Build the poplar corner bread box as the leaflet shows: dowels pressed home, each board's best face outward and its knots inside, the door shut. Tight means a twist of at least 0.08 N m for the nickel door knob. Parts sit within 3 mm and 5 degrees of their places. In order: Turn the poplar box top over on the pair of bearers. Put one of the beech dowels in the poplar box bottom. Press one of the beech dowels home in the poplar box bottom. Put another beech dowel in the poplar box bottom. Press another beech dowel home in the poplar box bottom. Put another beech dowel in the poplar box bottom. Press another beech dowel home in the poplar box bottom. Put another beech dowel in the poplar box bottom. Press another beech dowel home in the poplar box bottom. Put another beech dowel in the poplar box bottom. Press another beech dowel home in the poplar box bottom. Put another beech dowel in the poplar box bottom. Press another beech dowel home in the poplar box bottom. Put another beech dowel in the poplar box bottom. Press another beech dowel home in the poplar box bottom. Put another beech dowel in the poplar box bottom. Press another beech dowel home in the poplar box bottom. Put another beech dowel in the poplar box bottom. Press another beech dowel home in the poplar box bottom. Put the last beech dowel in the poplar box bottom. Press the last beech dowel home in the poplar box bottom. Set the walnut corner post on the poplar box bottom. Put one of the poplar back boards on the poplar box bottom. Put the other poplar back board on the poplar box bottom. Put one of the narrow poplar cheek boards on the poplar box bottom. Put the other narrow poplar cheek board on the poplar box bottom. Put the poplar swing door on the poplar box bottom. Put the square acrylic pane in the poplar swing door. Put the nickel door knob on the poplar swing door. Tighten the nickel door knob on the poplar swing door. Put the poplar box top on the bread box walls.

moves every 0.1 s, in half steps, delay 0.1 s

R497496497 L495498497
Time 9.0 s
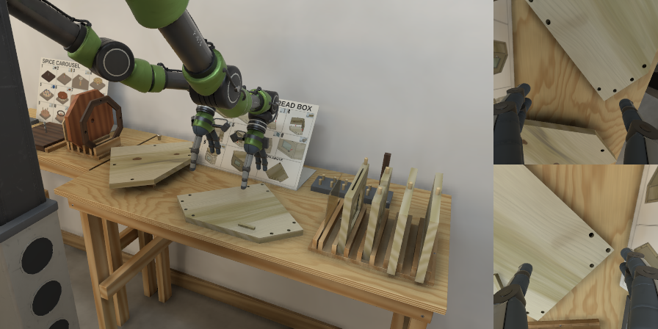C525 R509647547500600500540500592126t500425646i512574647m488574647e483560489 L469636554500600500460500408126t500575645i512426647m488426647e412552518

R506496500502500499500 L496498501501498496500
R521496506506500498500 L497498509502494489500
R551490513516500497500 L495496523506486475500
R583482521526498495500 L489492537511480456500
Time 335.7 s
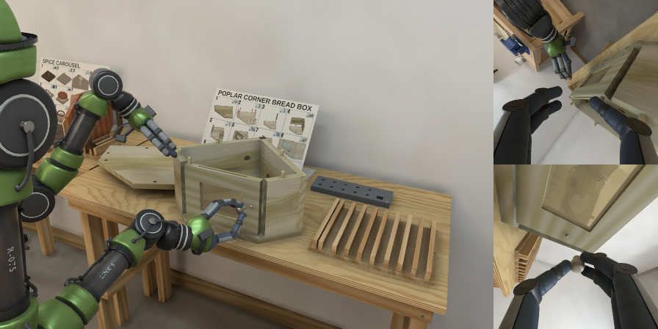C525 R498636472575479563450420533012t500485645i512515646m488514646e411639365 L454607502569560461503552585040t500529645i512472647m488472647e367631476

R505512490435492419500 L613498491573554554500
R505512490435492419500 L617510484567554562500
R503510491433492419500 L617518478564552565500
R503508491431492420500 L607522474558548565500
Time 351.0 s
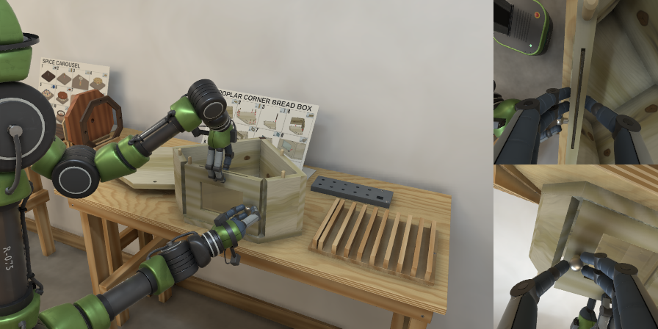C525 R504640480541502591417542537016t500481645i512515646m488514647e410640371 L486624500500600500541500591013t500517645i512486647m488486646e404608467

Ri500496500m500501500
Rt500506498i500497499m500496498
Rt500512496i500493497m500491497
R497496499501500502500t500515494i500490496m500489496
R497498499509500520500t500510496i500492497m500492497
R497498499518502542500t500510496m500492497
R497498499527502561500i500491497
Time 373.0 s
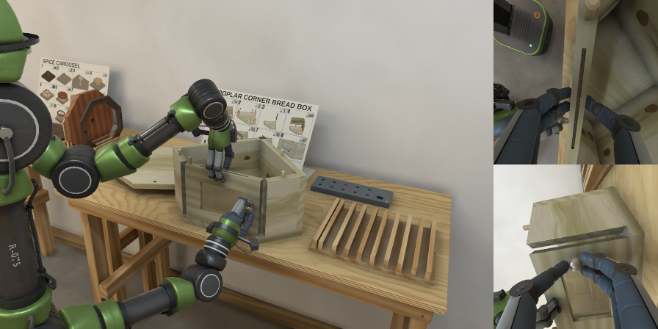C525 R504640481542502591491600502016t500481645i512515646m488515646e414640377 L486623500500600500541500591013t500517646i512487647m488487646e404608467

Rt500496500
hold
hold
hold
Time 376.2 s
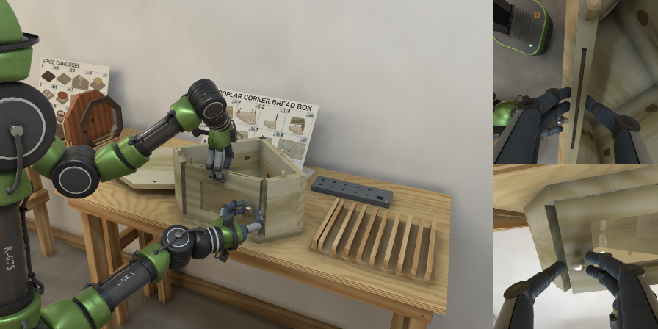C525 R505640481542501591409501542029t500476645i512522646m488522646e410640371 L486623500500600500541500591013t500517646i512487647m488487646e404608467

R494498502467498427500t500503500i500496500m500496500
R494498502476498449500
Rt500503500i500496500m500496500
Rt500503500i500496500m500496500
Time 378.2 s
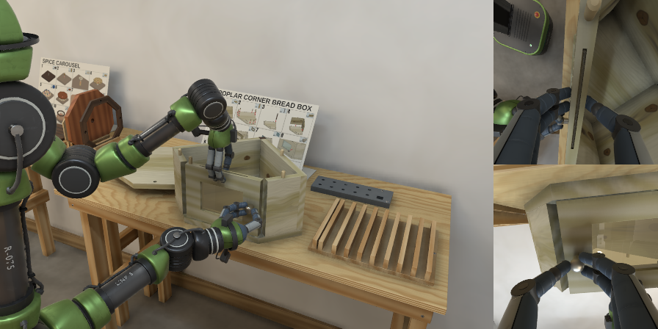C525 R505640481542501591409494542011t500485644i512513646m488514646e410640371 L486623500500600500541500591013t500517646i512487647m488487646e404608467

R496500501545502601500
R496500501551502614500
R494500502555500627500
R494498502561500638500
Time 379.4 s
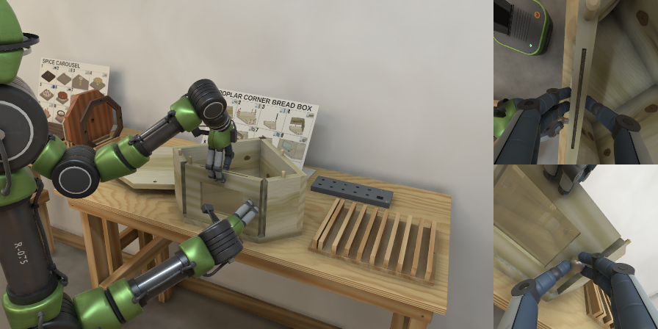C525 R504641481542502591564429471011t500485644i512512646m488513646e419641380 L486623500500600500541500591013t500517646i512487647m488487646e404608467

R497496499566502645500
R499496498566502645500
R499496498566502645500
R499498498566502645500
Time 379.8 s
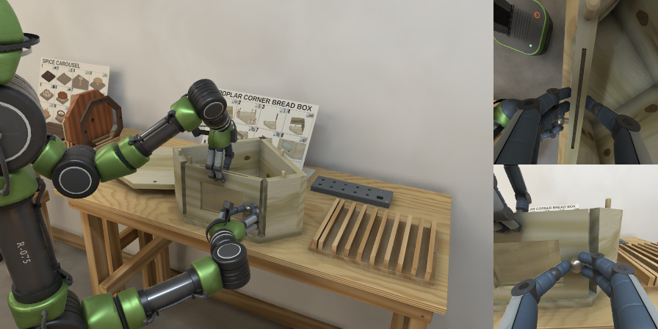C525 R504640482542502591589517458011t500484644i512512646m488513646e420641382 L486623500500600500541500591013t500517646i512487647m488487646e404608467

R499498498566502645500t500508497i500492497m500489496
R499498498566502645500t500509497
R499498498567502644500t500511496i500491496m500487495
R496500499562502633500t500513495m500484494
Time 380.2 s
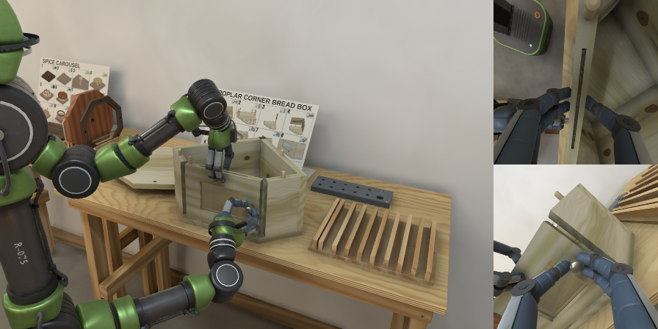C525 R505640481542502591554580473010t500484645i512509645m488515647e419641380 L486623499500600500541500591013t500517646i512487647m488487646e404608467

R494502500554502617500t500513494m500482492
R494502500539502586500t500514495i500497499m500480492
R492502503524500551500t500513495i500499500m500479491
Ri500502501m500478491
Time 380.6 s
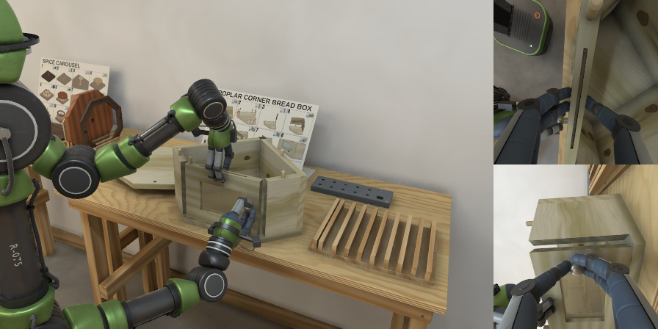C525 R505640481541502591498600499007t500485644i512503643m488516647e415640378 L486623499500600500541500591013t500517646i512487647m488487646e404608467

hold
Ri500504502
hold
hold
hold
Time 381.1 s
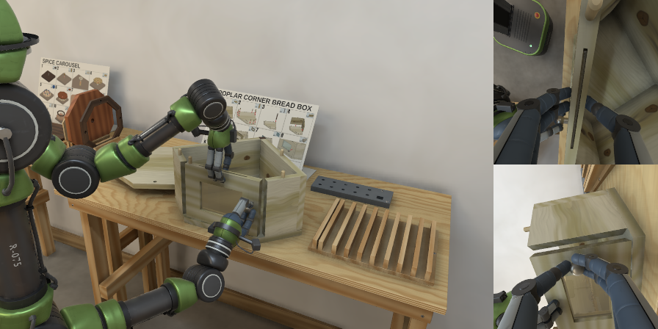C525 R505640481541501591491600502006t500485644i512502643m488516647e414640377 L486623500500600500541500591013t500517646i512487647m488487646e404608467

hold
Ri500505502m500477490
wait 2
Ri500506502m500478490
Rt500506498i500503501m500489496
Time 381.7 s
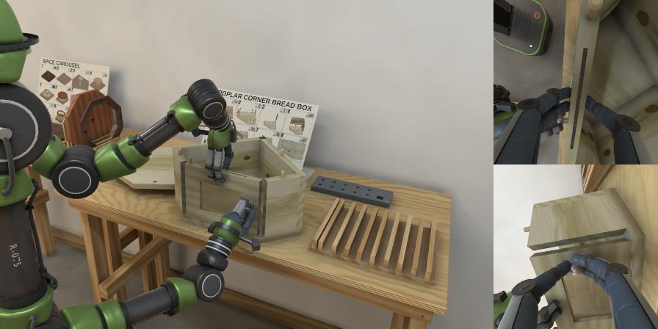C525 R505640481541502591491600502008t500484644i512502643m488517647e414640377 L486623500500600500541500591013t500517646i512487647m488487646e404608467

Rt500499500i500501500m500500501
Rt500498500i500502500m500502500
Rt500498500i500504501m500503500
Rt500497500i500506501m500504499
Rt500491500i500519502m500508499
Rt500487501i500529504m500509500
Rt500491501i500532504m500507500
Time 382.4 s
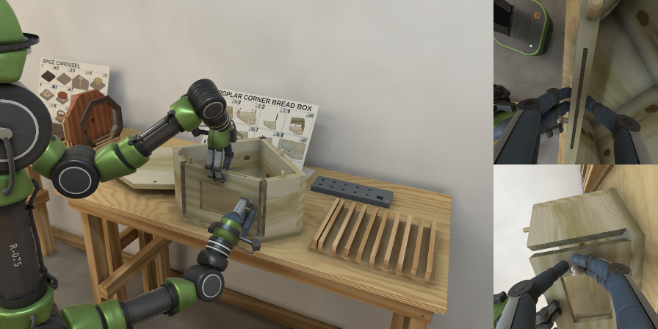C525 R505640481541502591491600502016t500480645i512505642m488521647e414640377 L486623500500600500541500591013t500517646i512487647m488487646e404608467

Ri500518502
Ri500503501
Ri500496500
Ri500495500 Li500513494m500512495
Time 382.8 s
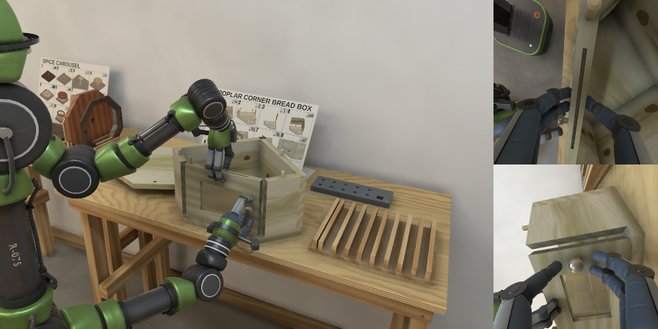C525 R504640482541502591491600502042t500471646i512533646m488528647e414640377 L486623500500600500541500591013t500517646i512487647m488487646e404608467

Lt500492498i500507498m500506498
R497498499 Lt500501500i500500501m500499500
Lt500502500i500498500m500498500
Lt500503500i500498500m500497500
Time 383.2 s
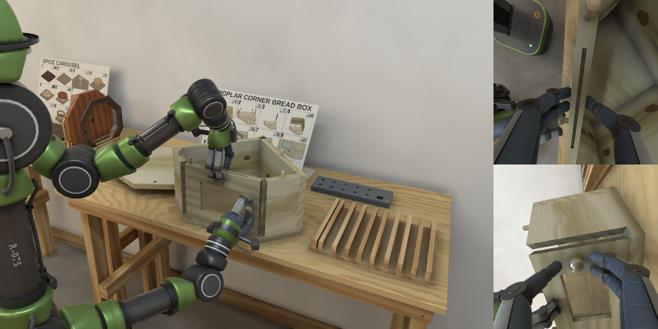C525 R504640481541501591492600502040t500471646i512528646m488528647e414640377 L486623500500600500541500591016t500519646i512486648m488485647e404608467

Lt500503500i500496499m500497500
Lt500508500i500490499m500491500
Lt500508499i500488499m500489500
hold
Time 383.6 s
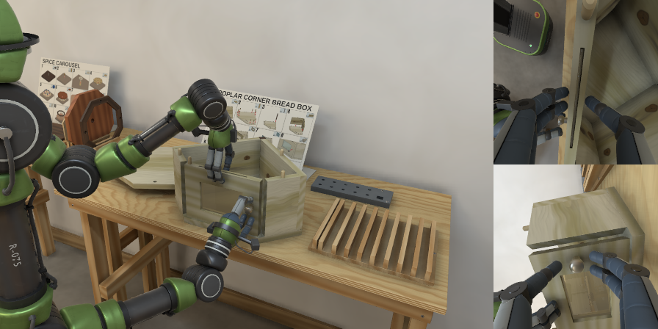C525 R504640481541502591492600502040t500471646i512528646m488528647e414640377 L486623500500600500541500591028t500525646i512479647m488479647e404608467

Lt500503500i500495500
hold
R492498490
R485496473
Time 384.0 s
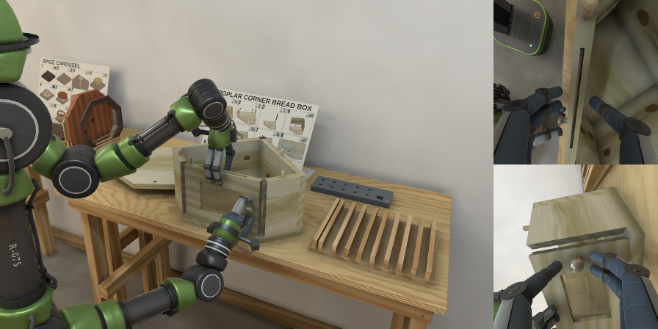C525 R504640481541502591492600502040t500471646i512528646m488528647e414640377 L486623500500600500541500591039t500529646i512473646m488473647e404608467

R476492460 L498496501
R466486455501498497500 L497490499
R452468465503494495500 L497472499
R439448482505488490500 L496446499
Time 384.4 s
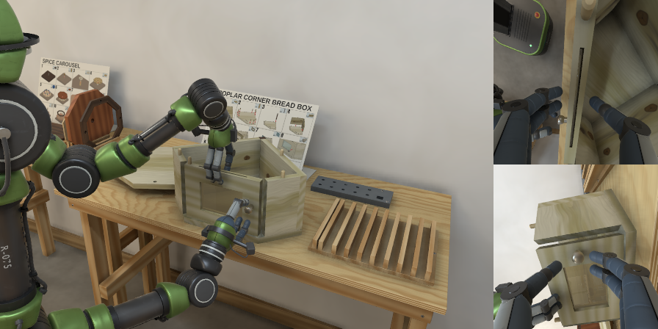C525 R501639476541501591492600502040t500471646i512528646m488528647e410640374 L486623500500600500541500591039t500529646i512473646m488472647e404607467

R423424505508480485500 L489428506492502494500
R413404525509474478500 L479420511482504489500
R409394537511472477500 L460426524465510478500
R412396540511474477500 L438434536449516467500
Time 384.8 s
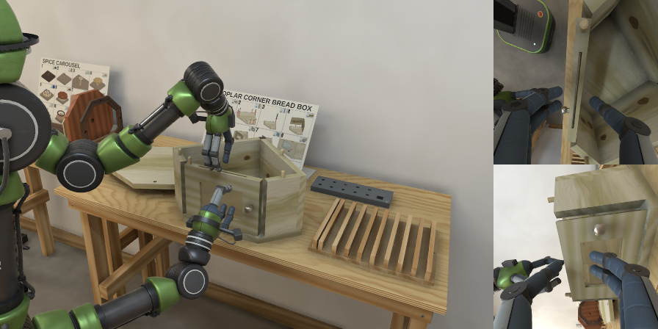C525 R489627477531495595500600505040t500471646i512528646m488528647e405639370 L485613500503600495542504591039t500529646i512472646m488472647e406605469

R425414534511478482500 L424444543437520458500
R443434525508484485500 L419452542435520457500
R463458515 L427462535442518460500
R481476506503494495500 L443472525456514470500
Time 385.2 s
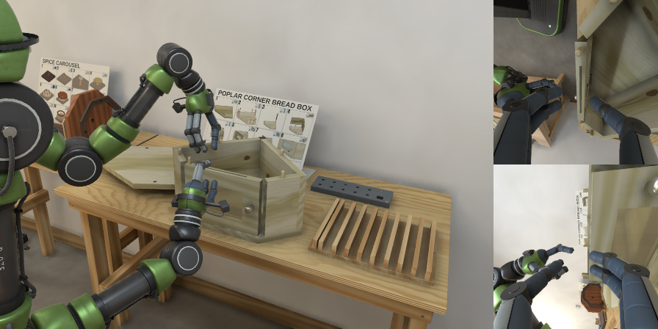C525 R478614482520488597509599511040t500471646i512528646m488528647e407639369 L475604506521590463553521582039t500529646i512472646m488472647e399608482

R492490501 L463482515470508480500
hold
hold
hold
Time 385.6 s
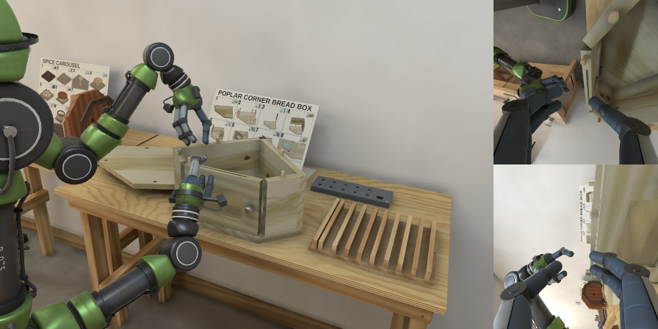C525 R477612483518487598510599511040t500471646i512528646m488528647e407639369 L470601508528581448560528575039t500529646i512472646m488472647e392611490

hold
L497498499
hold
R497496499 L497494499
R497488499e503490501 L497488499e501488502
R497476499e503478501 L497476499e501476502
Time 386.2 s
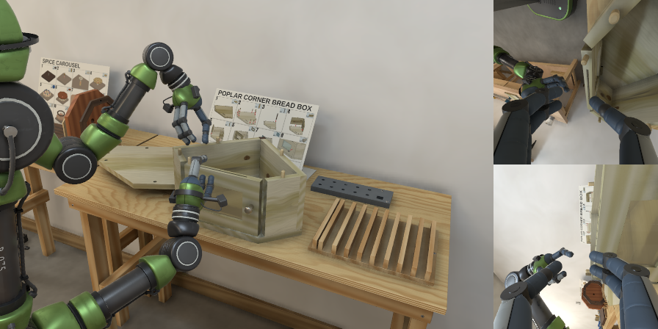C525 R477612483518487598510599512040t500471646i512528646m488528647e407639369 L469601508528580447560528575039t500529646i512472646m488472647e391611490

R497464499e503464501 L497464499e500464500
R497452499e503454501 L497452499e501452502
R497440499e503448501 L497440499e503444503
R497434499e503446503 L497434499e504438505
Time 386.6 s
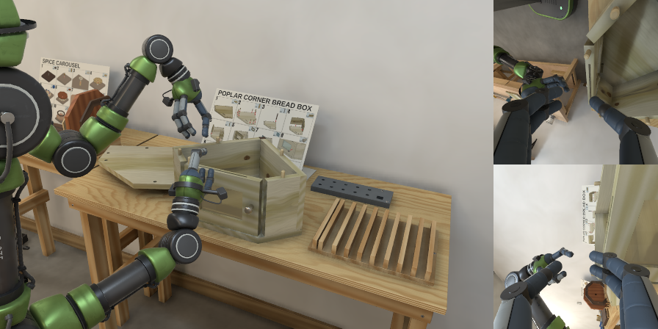C525 R477607483518487598510599512040t500471646i512528646m488528647e407635369 L469595508528580447560528575039t500529646i512472646m488472647e391606490

R497432499e503444503 L497432499e504438505
R497436499e503444503 L497436499e503440503
R497442499e503444501 L497442499e501442502
R497444499e503444501 L497444499e500444500
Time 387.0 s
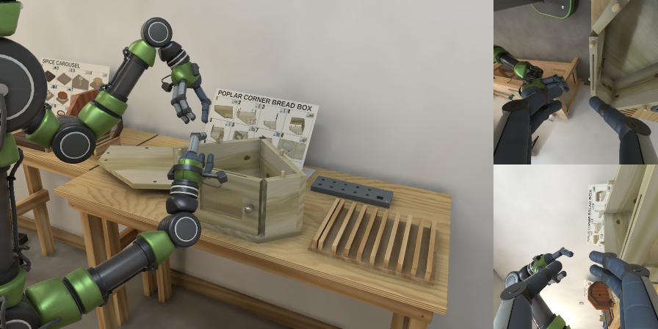C525 R477596483518487598510599512040t500471646i512528646m488528647e407626369 L469585508528580447560528575039t500529646i512472646m488472647e392597490

R497442499e503444501 L497442499e501442502
R497442499e503444503 L497444499e500442500
R497440499e503444503 L497442499e501442502
R497442499e503444503 L497444499e500442500
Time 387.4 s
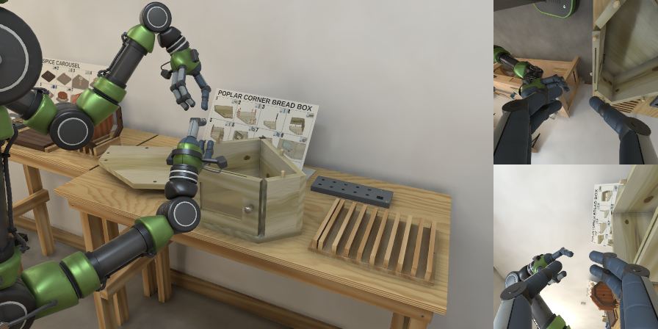C525 R477588483518487598510599511040t500471646i512528646m488528647e407617369 L469576508528580447560528575039t500529646i512472646m488472647e392588490

R497442499e503444503 L497442499e501442502
R497444499e503444503 L497442499e500442500
R497444499e503444503 L497442499e501442502
R497446499e503444503 L497444499e500444500
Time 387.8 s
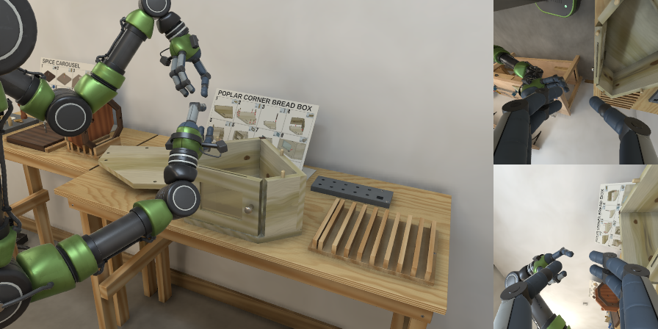C525 R477579483518487598510599511040t500471646i512528646m488528647e407609369 L470567508528580447560528575039t500529646i512472646m488472647e392579490

R497444499e503444503 L497444499e500444500
R497442499e503444503 L497442499e500442500
R497440499e503444503 L497442499e501442502
R497442499e503444503 L497442499e501442502
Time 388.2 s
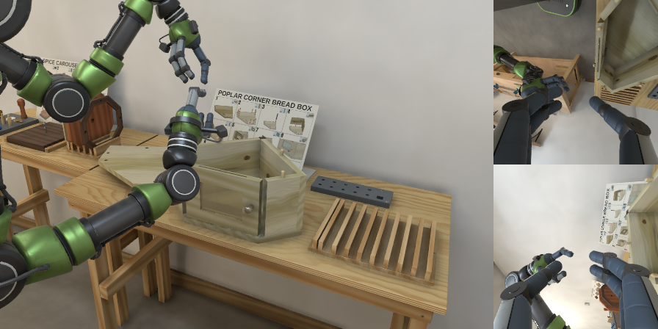C525 R477570483518487598510599512040t500471646i512528646m488528647e407600369 L470558508528580447560528575039t500529646i512472646m488472647e392571490

R497444499e503444503 L497444499e500444500
R497444499e503444503 L497444499e500444500
R497448499e503444503 L497448499e498446501
R497454499e503444501 L497456499e495450497
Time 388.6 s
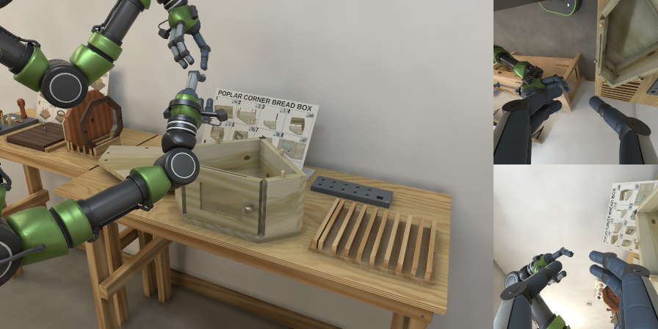C525 R477561483518487598510599511040t500471646i512528646m488528647e407591369 L470550508528580447560528575039t500529646i512472646m488472647e392562490

R497466499e503456501 L497466499e495462497
hold
hold
hold
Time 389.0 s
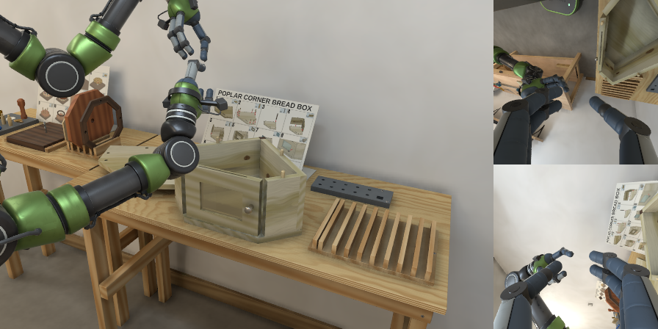C525 R477557483518487598510599511040t500471646i512528646m488528647e407583369 L470545508528580447560528575039t500529646i512472646m488472647e391555490

hold
B501500501
B505500507
B513501519
B522502533
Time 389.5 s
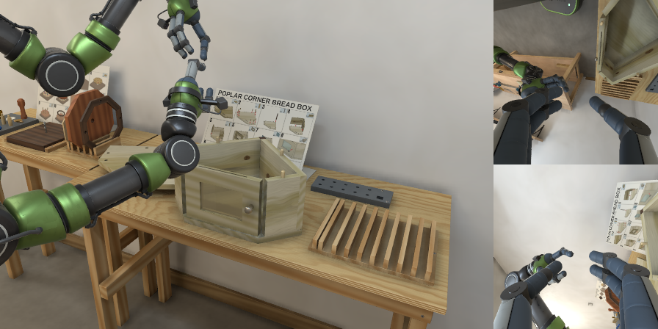C525 R476556484517487598510599512040t500471646i512528646m488528647e408583370 L469545509529580448559528576039t500529646i512472646m488472647e391555491

B531504545
B539505556
B545506564
B549507571
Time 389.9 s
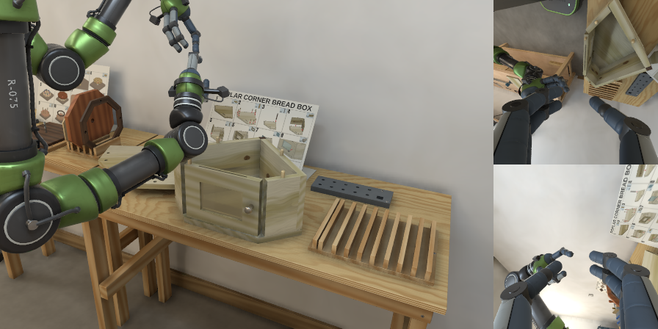C525 R472556507504487599508599513040t500471646i512528646m488528647e418583387 L461544532535580452549528583039t500529646i512472646m488472647e386555504

B551507575
B551507576
B549507573
B546507569
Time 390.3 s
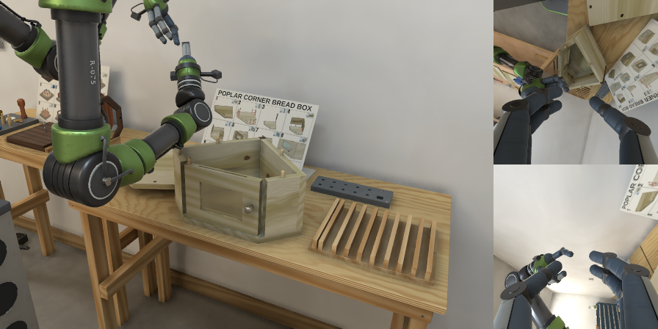C525 R455557553480487597505599514040t500471646i512528646m488528647e433583426 L438545575546580462527528592039t500529646i512472646m488472647e370555530

B542506563
B536505554
B529504542
B520502529
